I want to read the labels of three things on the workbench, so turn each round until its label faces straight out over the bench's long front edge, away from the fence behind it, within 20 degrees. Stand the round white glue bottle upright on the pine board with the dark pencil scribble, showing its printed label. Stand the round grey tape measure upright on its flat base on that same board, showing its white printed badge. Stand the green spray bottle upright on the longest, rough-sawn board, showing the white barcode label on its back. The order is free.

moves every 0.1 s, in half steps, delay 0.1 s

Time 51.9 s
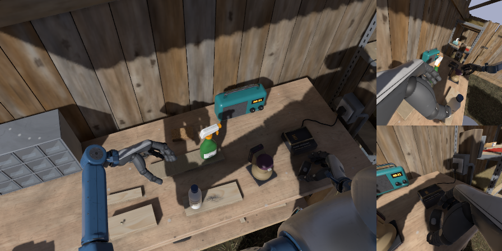C555 R623822410446576534553500585094t521509677i529625679m505623678r482625673l461626655e740742325 L467769388571561466457500410088t521489677i530379679m505379678r482378673l461375655e433738275

R497504503t500504500i500491500m500495500r500495500l500495500
Rt500503500i500497500m500495500r500495500l500496500
R503500499t500503500i500497500r500495500l500496500
Ri500498500m500497500
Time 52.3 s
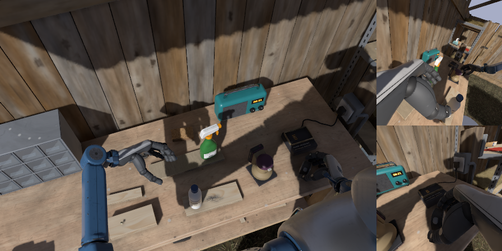C555 R622822410446577534553500585082t522514677i529618679m505617678r482618673l461620655e739743325 L467769388571561466457500410088t521489677i530379679m505379678r482378673l461375655e433738275

Rt500499500i500500499m500499500
Rt500507500i500497500m500497500
Rt500502500m500497500r500497500l500499500
Rt500504500i500495500m500495500r500495500l500497500
Rt500504500i500495500m500495500r500495500
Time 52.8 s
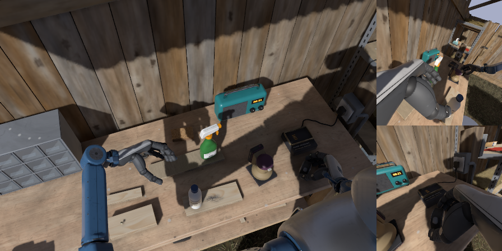C555 R622822410446577535553500585074t522519677i529615678m506614678r482615673l461618655e739743325 L467769388571561466457500410088t521489677i530379679m505379678r482378673l461375655e433738275

Ri500495500m500495500r500495500l500497500
Rt500504500i500495500m500499500r500495500l500497500
Rt500499500i500495500r500495500
R501498498i500494500r500494500l500497500
